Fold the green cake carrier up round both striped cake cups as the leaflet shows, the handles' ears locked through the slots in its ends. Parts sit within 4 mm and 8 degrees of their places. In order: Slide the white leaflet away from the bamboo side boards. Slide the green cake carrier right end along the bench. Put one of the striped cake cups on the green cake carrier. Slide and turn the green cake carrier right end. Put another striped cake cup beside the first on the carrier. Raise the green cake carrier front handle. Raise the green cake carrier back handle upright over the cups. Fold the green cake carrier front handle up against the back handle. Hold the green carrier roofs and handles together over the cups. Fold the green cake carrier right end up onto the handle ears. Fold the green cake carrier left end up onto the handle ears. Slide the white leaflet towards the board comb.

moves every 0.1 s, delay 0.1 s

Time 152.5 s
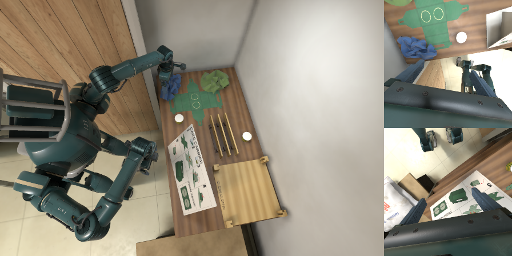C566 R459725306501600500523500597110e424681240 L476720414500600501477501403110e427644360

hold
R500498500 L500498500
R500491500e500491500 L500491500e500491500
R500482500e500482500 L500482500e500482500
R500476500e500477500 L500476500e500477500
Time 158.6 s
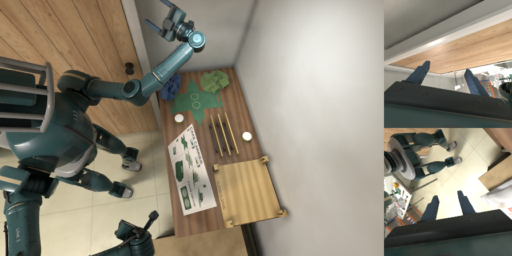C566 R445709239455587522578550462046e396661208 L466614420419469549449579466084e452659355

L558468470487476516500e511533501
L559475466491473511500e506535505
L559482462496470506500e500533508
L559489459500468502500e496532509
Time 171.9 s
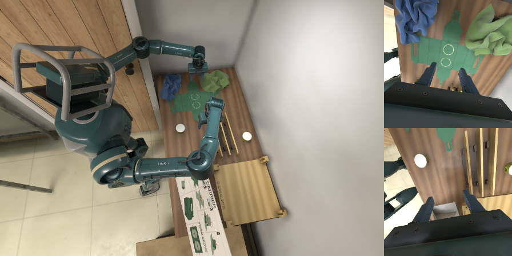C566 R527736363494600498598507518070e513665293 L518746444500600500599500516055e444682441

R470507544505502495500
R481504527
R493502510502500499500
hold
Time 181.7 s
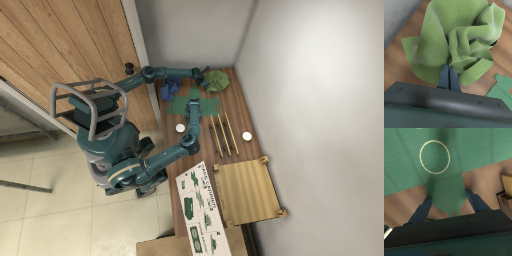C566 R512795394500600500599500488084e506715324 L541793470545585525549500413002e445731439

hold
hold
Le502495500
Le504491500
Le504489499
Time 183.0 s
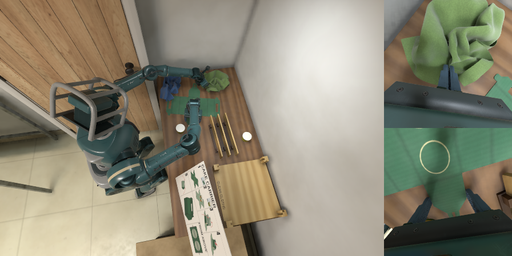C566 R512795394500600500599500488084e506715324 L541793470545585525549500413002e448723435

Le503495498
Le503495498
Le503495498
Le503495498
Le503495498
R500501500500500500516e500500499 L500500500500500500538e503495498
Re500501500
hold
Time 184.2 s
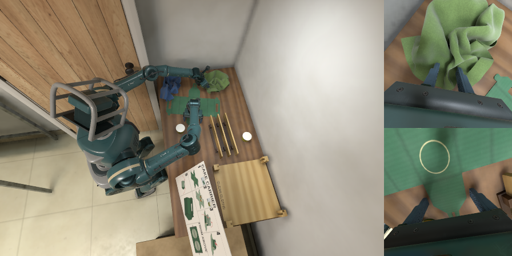C566 R512795394500600500599500488099e506715324 L541793470545585525549500413040e449722435

R499484500 L497488496
R499467498 L494474493e481474506
R497462488504503501500 L493464490e475471507
R493470476508506502484 L493466490e476476505
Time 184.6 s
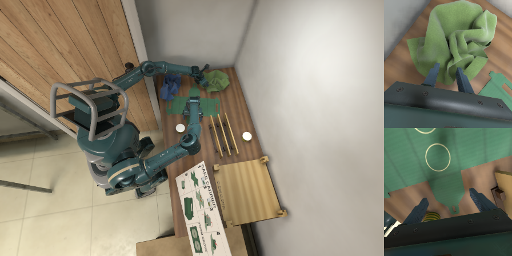C566 R510784393501600502599499487100e507708320 L538784469545585525549500413040e444713439

R490479467511509503500 L496477494e485485502
R488486463512510504500 Le494496501
R487491462512510504500 L500500499
R488495464511509504500 L500501500
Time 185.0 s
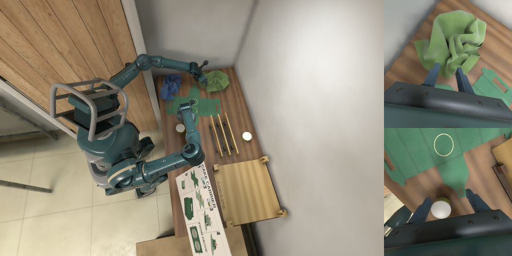C566 R499778382507598518596498473084e509697303 L536778468545585525549500413040e441709442

R492497476506506503500
R497499490
hold
R500501500500500500500
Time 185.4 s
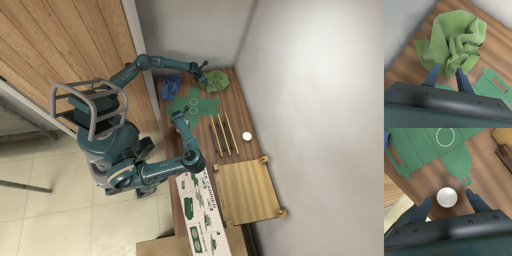C566 R494777378509597524595500468084e509694298 L536778468545585525549500413040e441709442

hold
hold
R498519500
R497536500
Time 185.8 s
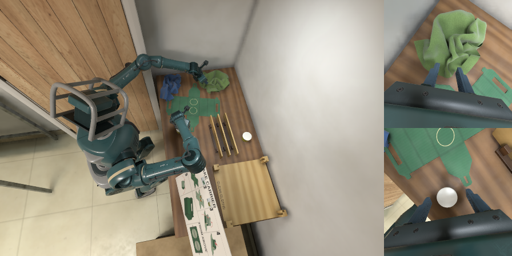C566 R494779378509597524595499468084e509695299 L536778468545585525549500413040e441709442

R497539499
R498529499
R498516499e497506506
hold
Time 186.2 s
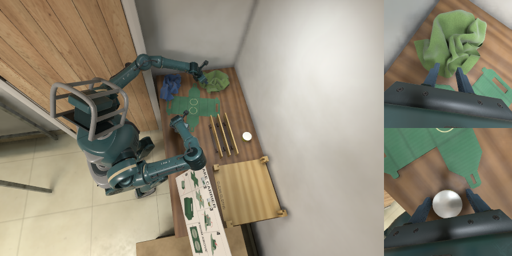C566 R493792378508597524595500468084e511702304 L536778468545585525549500413040e441709442

R500500500
R500500500500500500471
hold
R500500500
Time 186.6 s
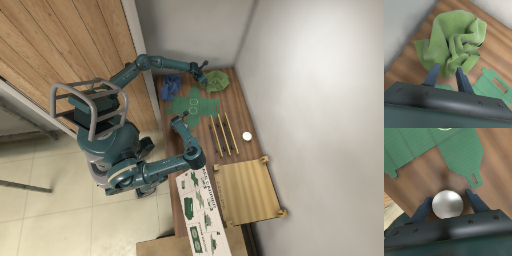C566 R493792378509597524595500468073e511701304 L536778468545585525549500413040e441709442

hold
hold
hold
R502497500500501500500 L501500497500499500504
R512484502500507500500 L506501481498495502500e500496498
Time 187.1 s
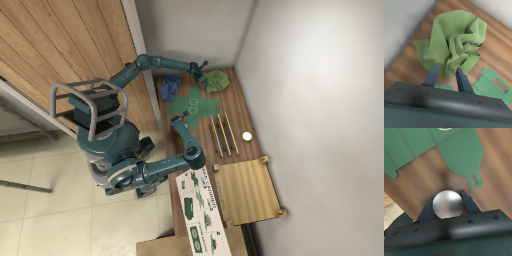C566 R493792378509597524595500468058e511701304 L536778468545585525549500413040e441709442

R524471504500514500500 L511500463495490503500e502495498
R537469505500518500500 L515499453493488504500e505497497
R545476507500518500500 L515499452493488504500e509497496
R548481508500517500500 L515501452493489503500e514493494
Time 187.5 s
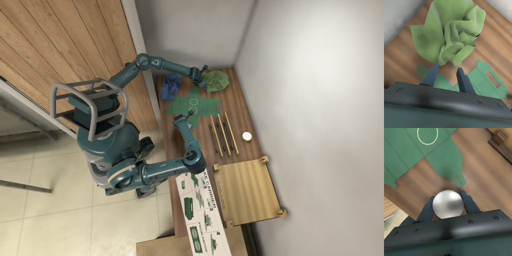C566 R504782374513597522586500450058e510696294 L533778452536590527560500420044e442707440

R548483507500515500500 L515500453493489502500e517490492
R549482507500514499500 L515500453493489502500
R546483507500514499500 L515500452493490502500
R529489504 L515501452493490502500
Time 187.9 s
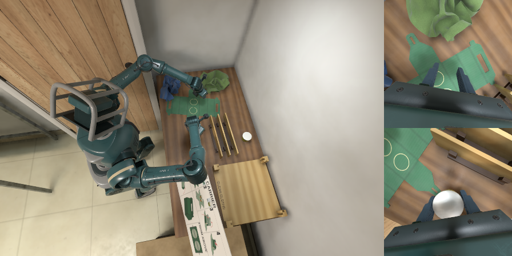C566 R523774367518597519573500432058e510695285 L529778431524594525572499431044e446704433

R510496501500503500500 L514500456494491502500
L509500472496494501500
L503500489
hold
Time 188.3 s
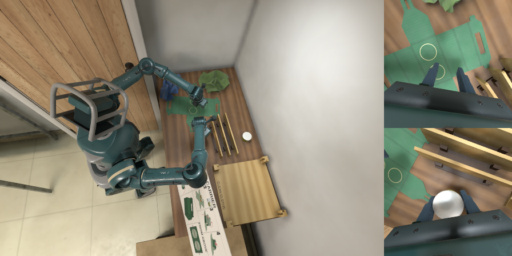C566 R528773365519597518569500428058e510695284 L525779416517596522579500439044e449703429

hold
R500499500
R500496500e499495500 L500496500e501495499
R500490500e499488500 L500490500e501489499
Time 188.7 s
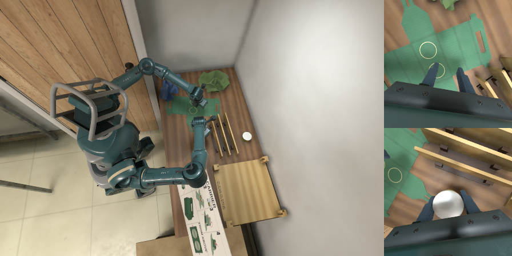C566 R528772365519597518570500428058e510694285 L525778416517596521579500439044e449702429

R500482500e499482500 L500482500e501482499
R499477500e500479499 L500477500e500479500
R500474500e500478499 L500474500e499477500
R500476500e500478499 L500476500e500478500
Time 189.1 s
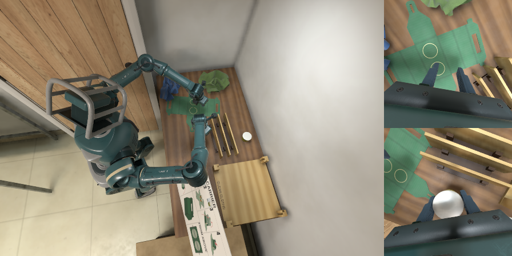C566 R528763365519597518570500428058e510686284 L525769416517596522579500439044e449693428

R500478500e500479500 L500480500e500480500
R500479500e500479500 L500481500e501480500
R500479500e500479500 L500480500e500479500
R500480500e500479500 L500479500e500479500
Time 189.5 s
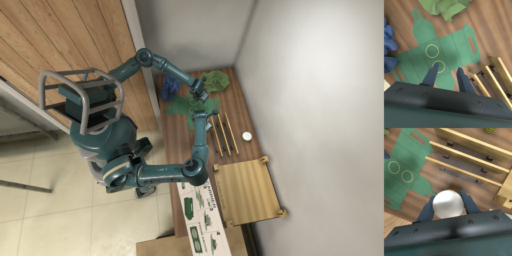C566 R528754365519597518570500428058e510677284 L525760416517596521579500439044e449685428

R500479500e500479500 L500478500e500479500
R500480500e500480500 L500480500e500480500
R500480500e500480500 L500481500e500481500
R500481500e500480500 L500481500e500481500
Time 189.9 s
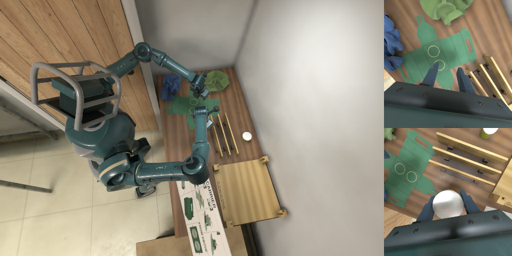C566 R528745365519597518570500428058e510668284 L525751416517596521579500439044e449676428

R500481500e500480500 L500481500e500480500
R500484500e500482501 L500485500e501482500
R500491500e500487502 L500491500e501488500
Re500494501
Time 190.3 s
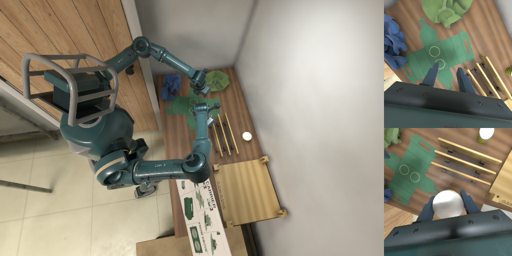C566 R528739365519597518570500428058e510661285 L525745416517596522579500439044e449669428

L500500500
hold
hold
hold
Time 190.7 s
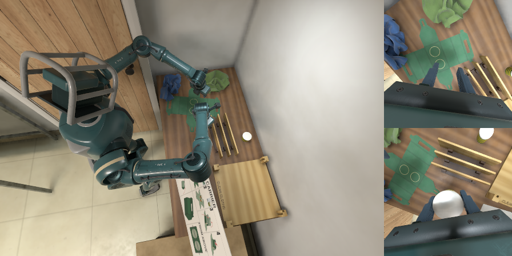C566 R528739365519597518570500428058e510661285 L525745416517596522579500439044e449669428

B499499503
B498497513
B496494527
B495491541
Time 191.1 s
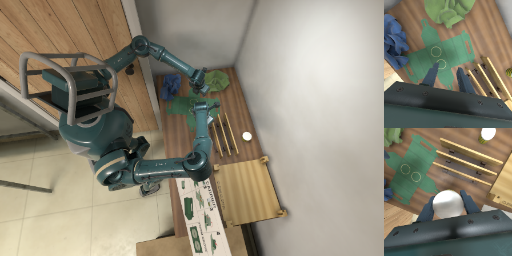C566 R526739368518597518572500431058e511661288 L522745419516596522582500442044e445669429

B493489554
B492487564
B491485571
B490484574
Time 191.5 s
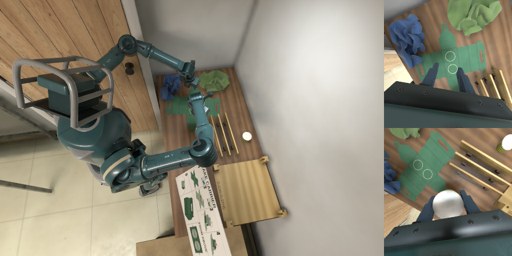C566 R518739384515597521583500445058e517661302 L504745433512596525591500458044e427669429

R500499499 B490483576
B490484574
B491485569
B492487561
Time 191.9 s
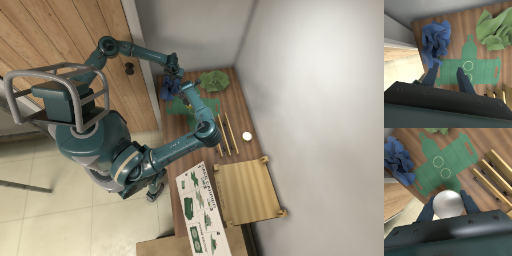C566 R504739400510597524593500464058e521661320 L480745445506596526598500478044e406669424

B494489551
B495492539
B497495524
B498498510
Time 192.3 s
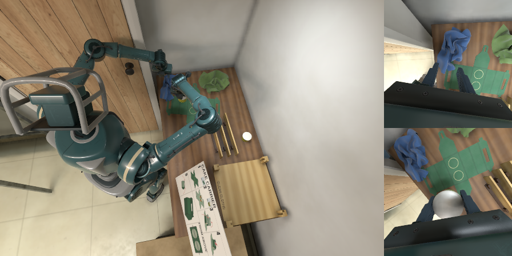C566 R494739407507597525597500476058e521661330 L466745450503596527599500490044e394669420

hold
hold
hold
hold
R509514510500502500500 L500517502
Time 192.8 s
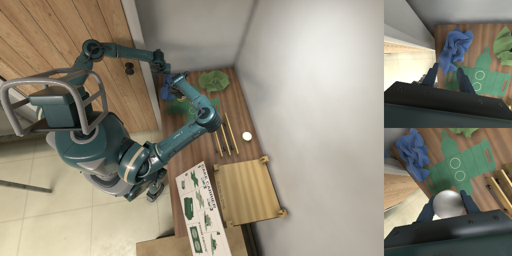C566 R494739407507597525597500476058e521661330 L465745450503596527600500490044e394669420

R517529520500504500500 L501533503
R522538526500505500500 L502543505
R522537526500506500500 L502541505
R522536525501506499500 L500540504
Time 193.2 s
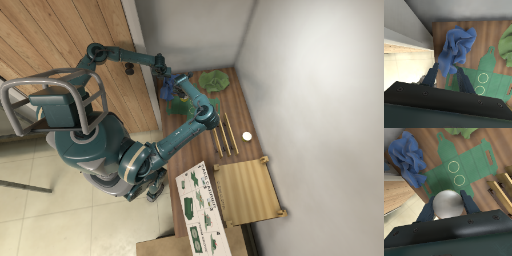C566 R501751416507597524595500470058e520671339 L466759451503596527600500490044e397678420

R521535525501505499500 L501537504
R522536525501505500500 L501524503
R522536525500506500500 L500509501
R521536524501506499500
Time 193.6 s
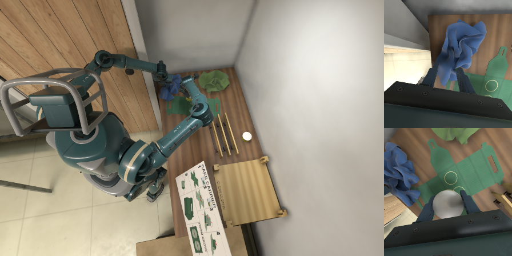C566 R510766427509597523593500463058e515684348 L466771453503596527600500490044e399685420

R518536523501505499500
R513541516 L500499500
R506542508
R502528503
